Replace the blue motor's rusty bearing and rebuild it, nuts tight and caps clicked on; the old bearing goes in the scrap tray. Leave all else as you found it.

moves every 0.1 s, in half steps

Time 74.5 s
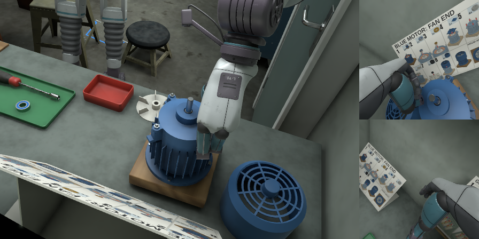C547 R408568360500600501496501400119t521486652i530630654m506630655e309550432 L529613339501600507515493599000t524454633i527429636m509444579e587533459

hold
Lt500502500i500499500
Lt500502500i500499500
Lt500503500i500498500
Li500497500
L498500501500502500500
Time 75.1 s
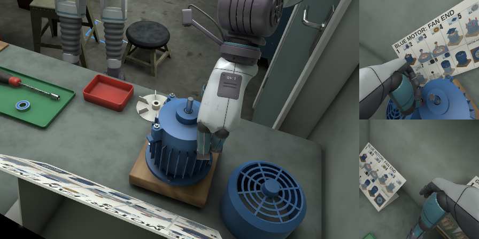C547 R408568360500600501496501400119t521486652i530630654m506630655e309550432 L529613339501600507515493599002t524457633i527426636m509444579e587533460

L497500500500506500500i500499500m500501505
L499500498499514498500i500501499m500500507
L500498500497532500500m500500507e501492502
L502496499497550502500i500501500m499500507
L500492497498560504500m499501506
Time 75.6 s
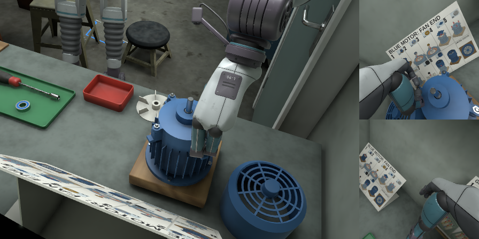C547 R408568360500600500496500400119t521486652i530630654m506630655e309550432 L529613339503600505538494593002t524458633i527425635m509444587e587533460

L502496499498562504500m500501505
L500496497496562505500m500501504e491508484
L500500497496562505500m500500502
L499500498496564505500m500500501
L500500500497570507500e468522459
